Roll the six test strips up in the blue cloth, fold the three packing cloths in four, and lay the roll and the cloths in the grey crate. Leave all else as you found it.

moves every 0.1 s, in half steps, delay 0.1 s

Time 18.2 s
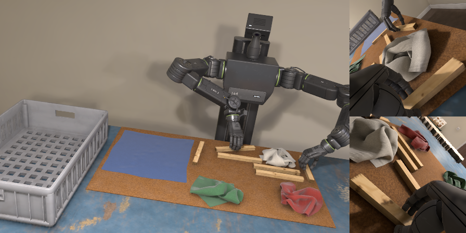C524 R590694619500600500528500404022t513522605i518557605m503558605r490556602l477558592e514618649 L666694591500600500600500492023t513478605i518443605m504443605r490444602l477443592e716628652

Rt500504500i500496500m500496500r500494500l500495500 Lt500496500i500504500m500504500r500506500l500505500
Rt500500499m500496500r500499500l500495500 Lt499500500i500499500m500504501r500500499l500505500
Rt500500499i500501500m500496500l500495500 Li500499500m500504500r500499499l500505500
Rt500504499i500499500m500501500r500498499l500498500 Lt500494499i500502500m500500499r500502499l500502500
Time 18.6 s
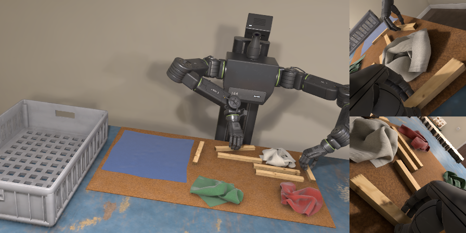C524 R590694619500600500528500404017t513523605i518553605m503553605r489552603l477551592e514618649 L666694591500600500600500492018t513477605i518446605m504447605r489448603l477449592e716628652

Rt500513497i500495498m500500499 Lt501485496i500507498m500502498r500501500
Rt501520494i500491497m500497498r500497499 Lt502478493i500511497m500504498r500502500
Rt502523492i499488496m500494498r500496499 Lt502477492i499512496m500506498r500503499
hold
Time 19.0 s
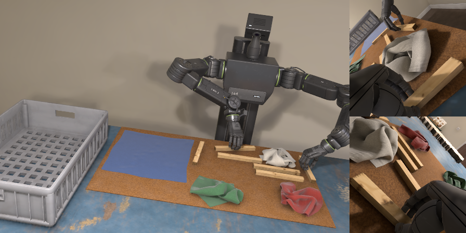C524 R590694619500600500528500404015t513525604i518553605m503553605r489552602l477549592e514618649 L666694591500600500600500492015t513475605i518446605m503447605r489447602l477451592e716628652

Rt501520493 Lt502479492
Rr501496499
Lt501479492r501503499
hold
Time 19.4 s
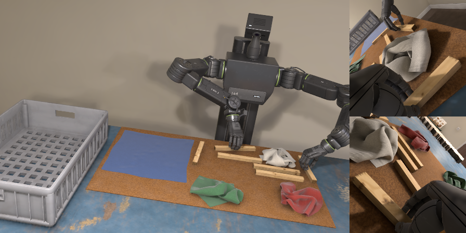C524 R590694619500600500528500404014t513526604i517553605m503553605r489551602l477549592e514618649 L666694591500600500600500492015t514474605i517446605m503447605r489448602l477451592e716628652

hold
R499498502 L499486502
R499494502 L499472502
R498492503 L499448502e502478504
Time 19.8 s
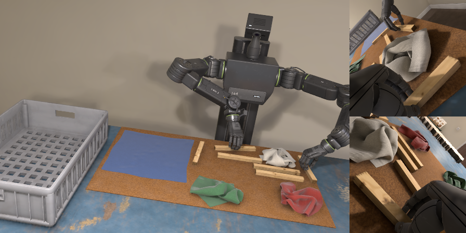C524 R590694619500600500528500404014t514525604i517553605m503552605r490551602l477549592e514618649 L666694591500600500600500492015t514474605i517446605m503447605r490448602l477451592e716628652

R498488503 L498428503e502468504
R498486503 L493412500500494500500e503462507
R499482502 L487408494500486500500t500480493i500513496m501506498e501464506
R500480500500502500500 L477426484500476500500e496472499
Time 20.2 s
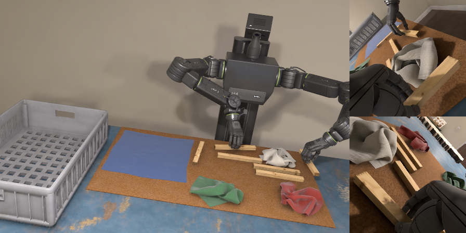C524 R590692619500600500528500404014t514526604i517553605m503552605r490551602l477549592e514617649 L666683591500600500600500493015t514474605i517446605m503447605r490448602l477451592e717624653

R500478500t499520493 L471450479500468500500e492478494
R501480496500504500500 L466476476500462500500e490482493
R500480490500506500500 L464488475499460502500
R500484486500510500500e510484497 L462494473499460502500
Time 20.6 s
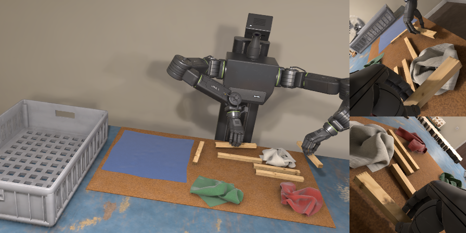C524 R590689619500600500527500404014t513525604i517553605m503552605r490551603l477549592e514615650 L662673587500600500599500510015t514474605i517446606m504447605r490448602l477451592e717619653

R500488486500512500500 L462498473499460502500
R500492483500512500500 L464498475500460500500
R500494483500512500500 L464498475500460500500
R500496483500512500500 L464498475500460500500
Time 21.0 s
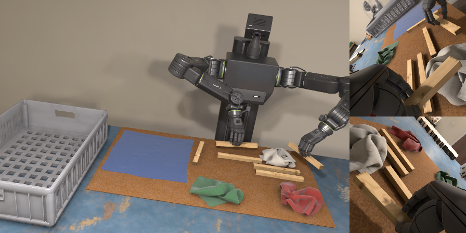C524 R590687616500600500521500402014t513525604i517553605m503552605r490551603l477549592e516613649 L656673583500600500594500534015t514474605i517446606m504447605r490448602l477451592e715617651

R502498484498510499500 L464498475498460499500t499480492
R502500484498510499500 L463498476497460500500e469468481
R500500486498510499500 L464498475497460500500e468472480
R499500487500510500500 L464496475499460502500e466476479
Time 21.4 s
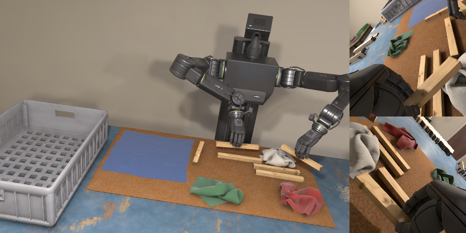C524 R591686613500600500515500401014t513525604i517553605m503552605r490551603l477549592e517613648 L650673578500600500584500555015t513474605i517446606m504447605r490448602l477451592e711613649

R499502487500510500500 L464496475500460500500e467488477
R499502487500508500500 L464498475500460500500e466492476
R501504488500508500500 L464500475500460500500e464496475
R500506490500508500500 L464498475498458499500e460494474
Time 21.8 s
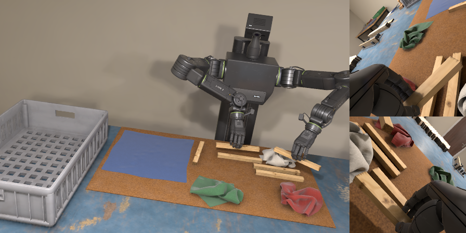C524 R591687610500600500509500400014t513525604i517553605m503552605r490551603l477549592e519613647 L644673573500600500568500573015t513474604i517447605m504447605r490448602l477451592e705609645

R500508490500508500500 L461498475498458499500
R499510492 L463498476498458499500e454492475
R499512494499504502500t498520493r500496498 L464500475499460502500e454502472
R500514497 L464506475499460502500
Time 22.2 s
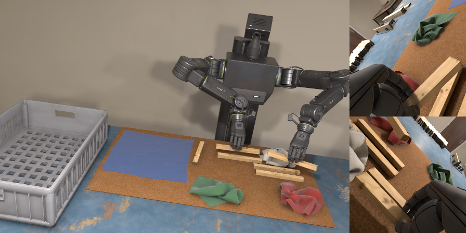C524 R591688608500600500505500400014t513525604i517553605m503552605r490551603l477549592e521614646 L637673568501600500548500587015t513474604i517447605m504447605r490448602l477451592e698608641

R500514500 L466516476499460502500
R502512501 L471538479500466500500
R500510503 L476558485500474500500
R500510503 L489570492
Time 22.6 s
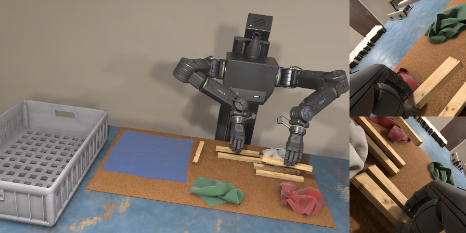C524 R591691607499600500504500400015t512525604i517553605m503552605r489551602l477549592e522616645 L631676564500600500527500596015t513474604i517447605m504447605r490448602l477451592e690609637

R500510503 L496572499e487550484
R500508503 L499562502e496552488
R500506503 L500550503e497542490
R499504502 L500538503
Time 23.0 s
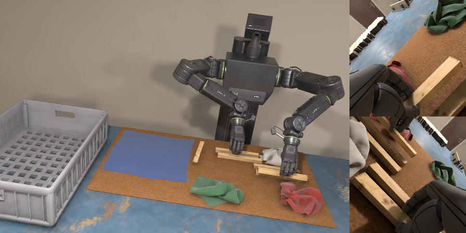C524 R591693608499600500504500400015t512525604i517553605m503552605r489551602l477549592e522617645 L630688562500600501521499598015t513474604i517447605m504447605r490448602l477451592e687616633

L500528503
hold
hold
hold
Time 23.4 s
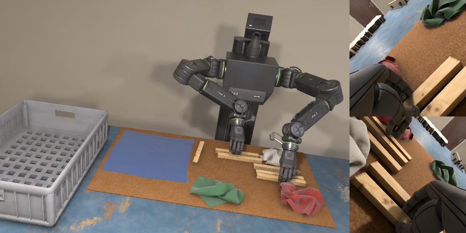C524 R591694607499600500504500400015t512525604i517553605m503552605r489551602l477549592e522618645 L630693562500600500521500598015t513474604i517447605m504447605r490448602l477451592e686620633

hold
R500500503t499510497i500494498m500497499r500498499 Lt499490497i500506498m500503498r500501500
Rt501500500i500499500m500499500r500499500 Lt500499500i500501500m500501500r500501500
Rt500499500i500501500m500501500r500501500l500501500 Lt500501500i500499500m500499500r500499500l500499500
Rt500499500i500502500m500502500r500502500l500502500 Lt500501500i500498500m500498500r500498500l500498500
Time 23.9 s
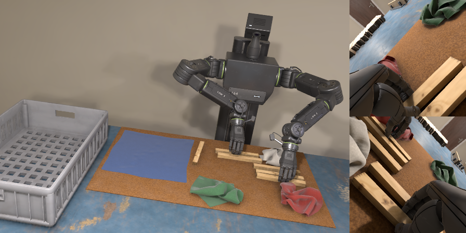C524 R591694608499600500504500400017t513523605i517553605m503553605r489551602l477549592e522618645 L630694562500600500521500598017t513476605i517446606m504447605r490448602l477451592e686620633

Rt499499500i500503500m500503500r500503500l500503500 Lt500501500i500498500m500497500r500497500l500497500
Rt499498500i500503500m500504500r500503500l500504500 Lt500502500i500497500m500497500r500497500l500496500
Rt500497500m500505500r500503500 Lt500503500i500496500m500497500r500496500l500496500
Rl500502500 Li500498500
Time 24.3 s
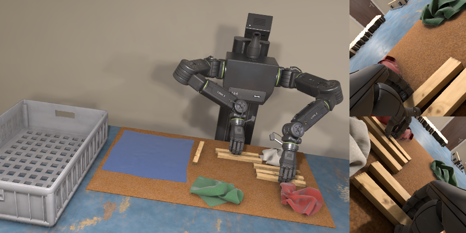C524 R591694608499600500504500400021t512522605i517557605m503556605r489554602l476553592e522618645 L630694562500600500521500598022t513477605i517443606m504443605r490444602l477447592e686620633

Rm500503500l500501500
Rr500501500
Lt500501500l500498500
Ll500495500
Rm500499501
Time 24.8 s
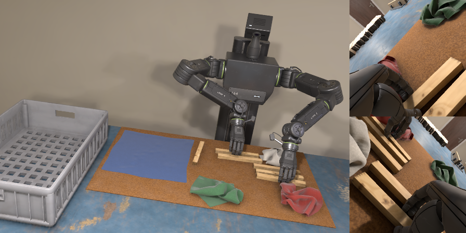C524 R591694608499600500504500400025t513520605i517557605m503559605r489556602l476554592e522618645 L630694562500600500521500598025t513480605i517441606m504442605r490442602l477444592e686620633

Rm500499500
hold
Rm500499500
R499492502r500502500l500503500
R499482502l500506500 L499496502
R499462502 L499494502
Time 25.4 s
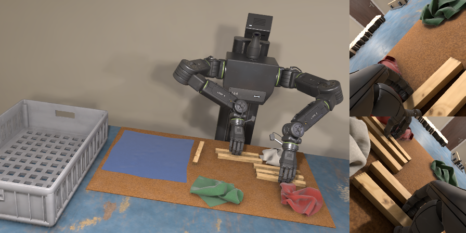C524 R591694608499600500504500400025t513520605i517557605m503558605r489557602l476555592e522618645 L630694562500600500521500598026t513480605i517441606m504442605r490442602l476440592e686620633

R499440502501498498500i501501500r501501500e491462513 L500490503
R490434500501490498500t500501500e477458523 L500488503
R477442498500478500500e461466531 L500484503
R463462496498468499500e445478540 L499482502
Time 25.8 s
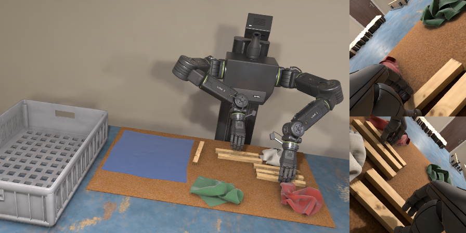C524 R590685607500600500505500400025t513520605i518558605m503558605r489558602l476560592e520612647 L630692562500600500521500598026t513480605i517441606m504442605r490442602l476440592e686619633

R457480494498462499500e441488542 L499480502
R455492495500460500500e445498540 L498478503
R456498496500460500500 L499476504
R458500497500460500500 L499474504
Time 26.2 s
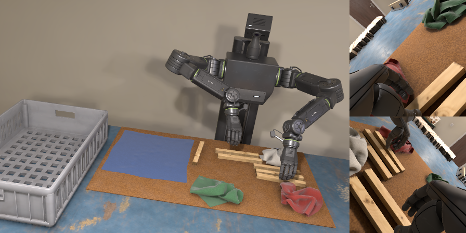C524 R584681606500600500526500403024t513521605i518558605m503558605r490559602l476560592e511610654 L630689562500600500521500598026t513480605i517441606m504442605r490442602l476440592e687618633

R459502496500460500500 L498474506500498500500
R459502496500460500500 L495476511
R457502494500460500500 L492478514500496500500
R457502494500460500500e470512528 L490482517500494500500
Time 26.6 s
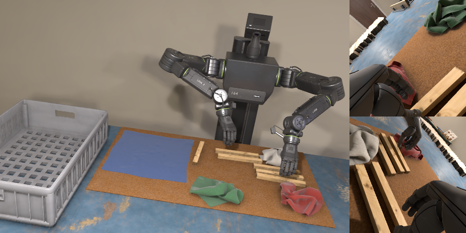C524 R577681606500600500548500412024t513521605i518558605m503558605r490559602l476560592e503610660 L629685563500600500521500598026t513480605i517441606m504442605r490442602l476440592e687615634

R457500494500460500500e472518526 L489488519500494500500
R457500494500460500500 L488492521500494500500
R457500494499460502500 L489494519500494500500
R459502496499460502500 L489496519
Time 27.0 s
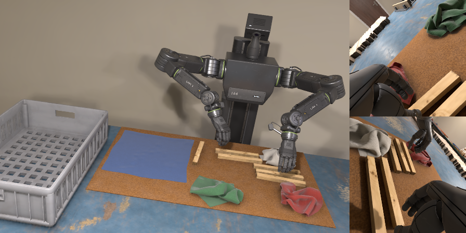C524 R569681604500600501567500426024t513521605i518558605m503558605r490559602l476560592e498613665 L627683566500600500517500598026t513480605i517441606m504442605r490442602l476440592e687614634

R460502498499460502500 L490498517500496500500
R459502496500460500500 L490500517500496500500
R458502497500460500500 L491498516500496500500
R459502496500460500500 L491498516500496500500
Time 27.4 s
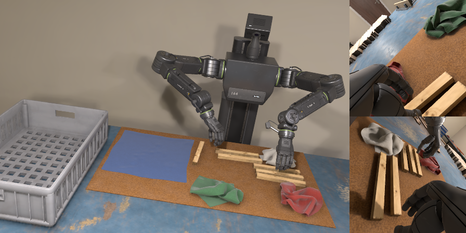C524 R562682603500600500583500444024t513521605i518558605m503558605r490559602l476560592e494617668 L626683569500600500514500599026t513480605i517441606m504442605r490442602l476440592e687613634

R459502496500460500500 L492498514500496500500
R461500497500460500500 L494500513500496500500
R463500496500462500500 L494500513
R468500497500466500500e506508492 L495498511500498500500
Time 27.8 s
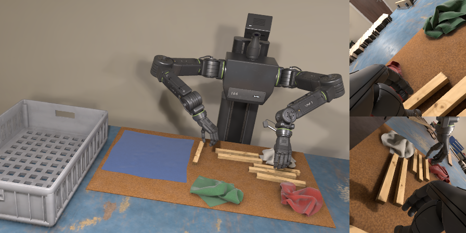C524 R554682602500600500594500465024t513521605i518558605m503558605r490559602l476560592e493623669 L624683571500600500512500599026t513480605i517441606m504442605r490442602l476440592e687612634

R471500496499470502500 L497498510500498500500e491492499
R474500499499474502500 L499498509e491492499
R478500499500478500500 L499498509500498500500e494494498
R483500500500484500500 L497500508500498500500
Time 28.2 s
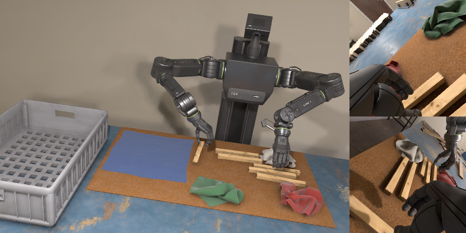C524 R549682601500600500599500483024t513521605i518558605m503558605r490559602l476560592e493624668 L623683572500600500511500599026t513480605i517441606m504442605r490442602l476440592e686611634

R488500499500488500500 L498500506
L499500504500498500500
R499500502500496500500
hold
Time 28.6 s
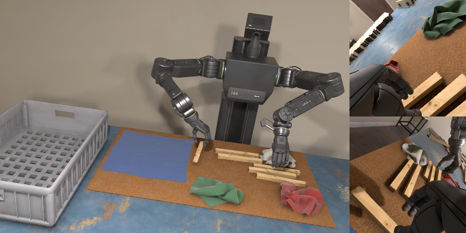C524 R546683601500600500600500491024t513521605i518558605m503558605r490559602l476560592e494625667 L623683573500600500510500600026t513480605i517441606m504442605r490442602l476440592e685611634

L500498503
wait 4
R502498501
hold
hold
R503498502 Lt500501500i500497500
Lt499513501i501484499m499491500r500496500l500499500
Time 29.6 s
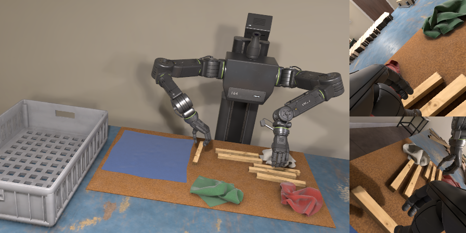C524 R546683601500600500600500492024t513521605i518558605m503558605r490559602l476560592e494625667 L622683573500600500509500600026t513480605i517441606m504442605r490442602l476440592e685611634

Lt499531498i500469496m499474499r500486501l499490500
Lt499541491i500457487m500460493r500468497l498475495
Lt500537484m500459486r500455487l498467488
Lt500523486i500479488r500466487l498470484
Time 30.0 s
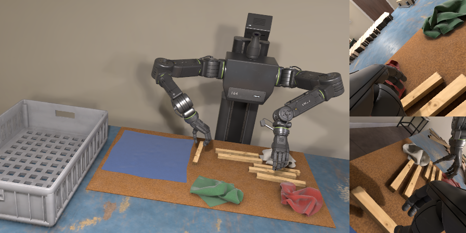C524 R546683601500600500600500492024t513521605i518558605m503558605r490559602l476560592e494625667 L622683573500600500509500600081t512514601i518403599m503410602r490419602l475423590e685611634

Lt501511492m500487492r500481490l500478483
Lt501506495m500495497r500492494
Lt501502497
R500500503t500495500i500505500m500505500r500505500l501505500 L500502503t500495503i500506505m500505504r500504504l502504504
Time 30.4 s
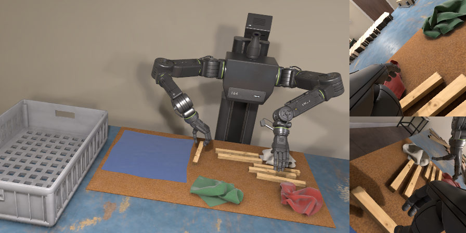C524 R546683601500600500600500492024t513521605i518558605m503558605r490559602l476560592e494625667 L622683573500600500509500600081t513530591i518390590m503390592r489391589l475397572e685611634

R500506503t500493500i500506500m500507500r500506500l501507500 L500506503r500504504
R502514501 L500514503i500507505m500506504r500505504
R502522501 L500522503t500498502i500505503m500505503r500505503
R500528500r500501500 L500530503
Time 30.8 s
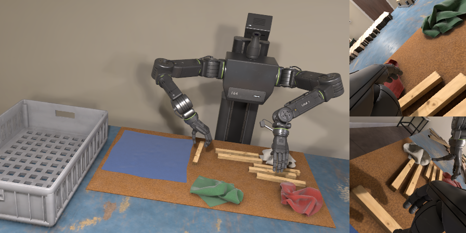C524 R546684601500600500600500492037t513515605i518564605m503564605r490564602l477567592e494625667 L622684573500600500509500600081t513526594i518397595m503396596r490395593l477403579e685612634

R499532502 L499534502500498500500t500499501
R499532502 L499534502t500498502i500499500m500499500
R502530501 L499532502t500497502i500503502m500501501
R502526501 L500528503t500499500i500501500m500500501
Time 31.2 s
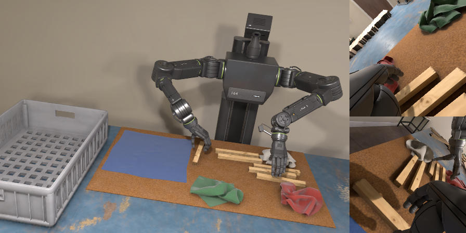C524 R546690601500600500600500492038t513514605i518564605m503565605r490565602l477567592e495628666 L622690573500600500509500600081t513524596i518398597m503398597r490398595l477403579e684615633

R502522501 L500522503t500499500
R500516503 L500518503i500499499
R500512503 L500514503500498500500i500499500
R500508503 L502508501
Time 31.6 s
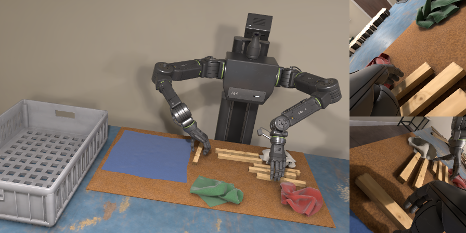C524 R546694601500600500600500492038t513514605i518564605m503565605r490565602l477567592e495630665 L622694573500600500509500600081t513522596i518400597m503398598r490398595l477403578e683618632

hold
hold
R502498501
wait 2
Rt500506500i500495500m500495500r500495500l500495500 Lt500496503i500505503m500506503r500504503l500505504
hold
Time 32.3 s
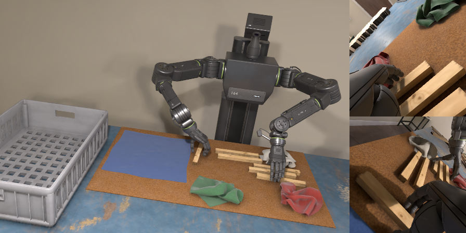C524 R546695601500600500600500492038t513514605i518564605m503565605r490565602l477567592e495630665 L622695573500600500508500600081t513522596i518399597m503398598r490398595l476402578e683618632

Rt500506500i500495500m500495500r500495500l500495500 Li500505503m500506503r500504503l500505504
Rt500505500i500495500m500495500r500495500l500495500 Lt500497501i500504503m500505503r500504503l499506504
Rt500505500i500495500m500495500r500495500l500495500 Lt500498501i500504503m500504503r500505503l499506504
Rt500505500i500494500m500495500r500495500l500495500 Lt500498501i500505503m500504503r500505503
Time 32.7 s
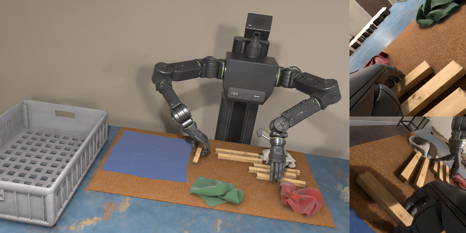C524 R546695601500600500600500492025t513520605i518558605m503559605r490559602l477561592e495630665 L622695573500600500508500600081t513518599i518405601m503405602r490403598l477411585e683618632

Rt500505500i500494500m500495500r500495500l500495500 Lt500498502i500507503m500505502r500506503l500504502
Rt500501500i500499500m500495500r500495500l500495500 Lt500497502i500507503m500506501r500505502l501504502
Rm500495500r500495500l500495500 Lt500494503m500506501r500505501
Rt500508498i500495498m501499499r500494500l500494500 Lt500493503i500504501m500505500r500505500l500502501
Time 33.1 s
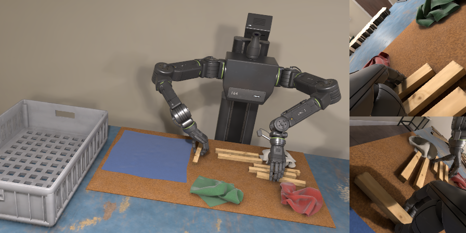C524 R546695601500600500600500492017t513523605i518554606m503553606r490552602l477554592e495630665 L622695573500600500508500600081t513515601i517411604m503411605r490410602l477417589e683618632

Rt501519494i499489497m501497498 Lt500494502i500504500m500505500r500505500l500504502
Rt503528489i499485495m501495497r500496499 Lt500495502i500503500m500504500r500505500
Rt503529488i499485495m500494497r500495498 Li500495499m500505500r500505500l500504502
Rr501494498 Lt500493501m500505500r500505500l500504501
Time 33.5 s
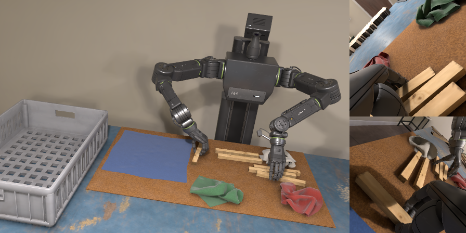C524 R546695601500600500600500492015t513525605i517553605m504552605r489550603l477548592e495630665 L622695573500600500508500600077t513508604i517419607m503417605r490416602l477422590e683618632

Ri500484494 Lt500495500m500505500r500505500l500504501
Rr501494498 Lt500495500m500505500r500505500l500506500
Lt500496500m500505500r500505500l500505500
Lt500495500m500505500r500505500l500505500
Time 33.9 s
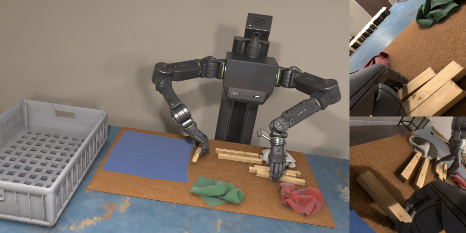C524 R546695601500600500600500492014t514525605i519553606m503552605r490549603l477548592e495630665 L622695573500600500508500600071t513502605i517414605m503423605r490422602l477428592e683618632

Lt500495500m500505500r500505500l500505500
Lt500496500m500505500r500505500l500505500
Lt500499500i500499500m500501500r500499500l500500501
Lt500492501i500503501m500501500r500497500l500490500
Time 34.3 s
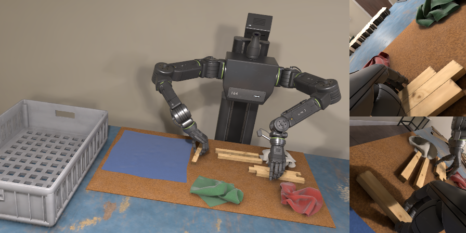C524 R546695601500600500600500492014t514525605i519553606m503551605r489549603l477548592e495630665 L622695573500600500508500600065t513499604i517414605m503428605r490428602l477434592e683618632

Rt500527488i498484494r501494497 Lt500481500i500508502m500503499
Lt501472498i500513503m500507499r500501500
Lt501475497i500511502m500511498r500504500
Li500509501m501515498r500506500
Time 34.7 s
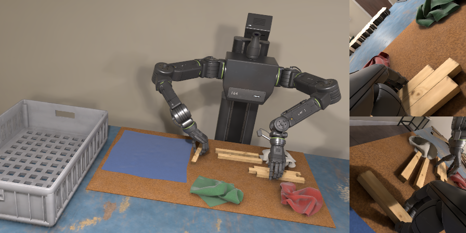C524 R546695601500600500600500492014t514525605i518553606m503552605r490549603l477548592e495630665 L622695573500600500508500600057t513492605i517421607m503425605r490424602l477424592e683618632

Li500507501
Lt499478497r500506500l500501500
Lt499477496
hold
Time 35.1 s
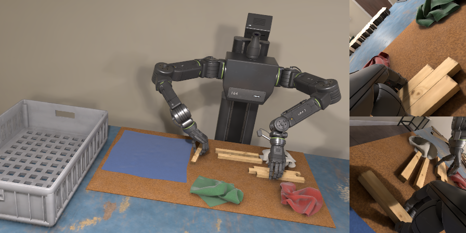C524 R546695601500600500600500492014t514525604i517553606m503551605r490549602l477548592e495630665 L622695573500600500508500600055t514493605i517424608m503426605r490426602l477425592e683618632

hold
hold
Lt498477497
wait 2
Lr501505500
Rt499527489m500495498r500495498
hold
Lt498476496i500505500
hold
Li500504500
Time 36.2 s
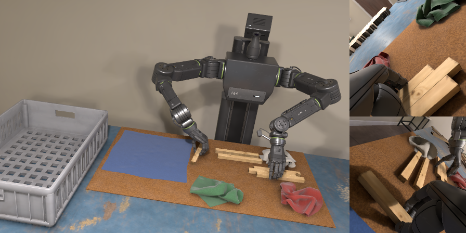C524 R546695601500600500600500492014t513525605i517553606m503552605r489549602l477548592e495630665 L622695573500600500508500600055t514493605i517424608m503426606r490426602l477425592e683618632

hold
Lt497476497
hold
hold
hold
